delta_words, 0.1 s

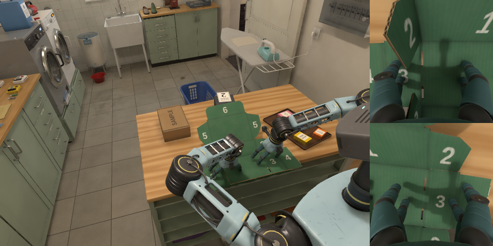R 327 832 772, -8 97 23, 94 0 35, 112, tips 19 -66 131, 19 66 131, -19 45 136, -19 -56 134. L 119 847 712, -7 96 26, 97 1 23, 112, tips 18 66 131, 19 -66 131, -19 -66 131, -19 68 130. Base. Camera 1756, -5 62 79, 100 8 0

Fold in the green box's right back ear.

R right 38 up 38 away 13 tipnear 1 cw 8 tipright 3t499500500i500500500m500516497r500491497 L down 9 near 1 tipleft 1t500500500i500500500m500500500r500498501 B500500500
